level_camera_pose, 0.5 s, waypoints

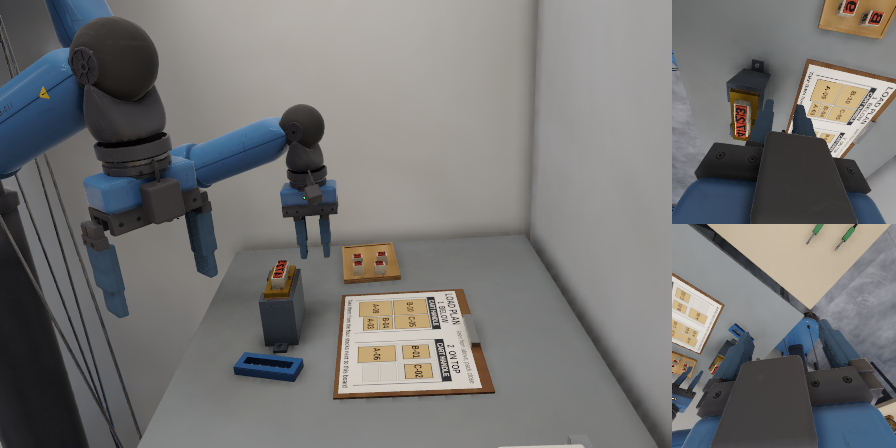R -203 263 548, 0 100 0, -70 0 -71, 94. L -75 427 974, 0 100 -1, 100 0 -3, 30. Base. Camera 557, -3 36 93, 100 9 0
R449566387500600500430500429094 L481607494500600499600500497030 B500500500

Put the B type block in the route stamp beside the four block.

L510623523500600500600500503030
